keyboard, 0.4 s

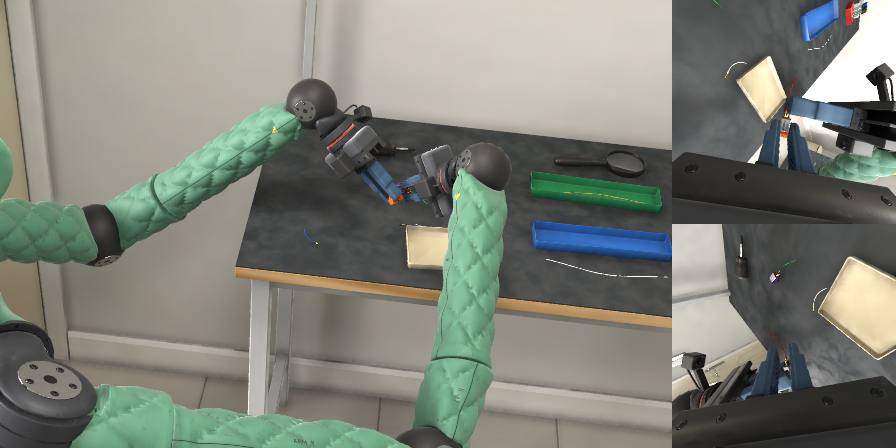R 208 1149 1589, -46 66 59, 40 75 -52, 14. L 174 1150 1578, 71 62 -35, 40 -75 -52, 11. Camera 2112, 4 61 79, 100 -7 0

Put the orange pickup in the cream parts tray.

R> d19 r20 s32 k3 e2 l2 L> d7 f4 s3 i4 j3 x11
